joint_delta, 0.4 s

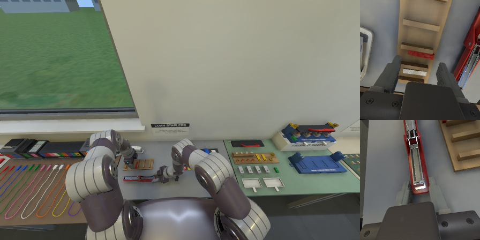R joints -35 61 45 71 -57 -45 3, 338 166 19, 1 73 -68, 100 0 1, 33. L joints 20 37 60 57 0 25 -109, 436 324 57, 1 0 -100, -100 -2 -1, 68. Torso joints 795. Base. Camera 24 0 894, 71 -2 -70, -3 -100 0

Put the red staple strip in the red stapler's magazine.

R500502502498504502494467 L499561493466501482505500 B500500500
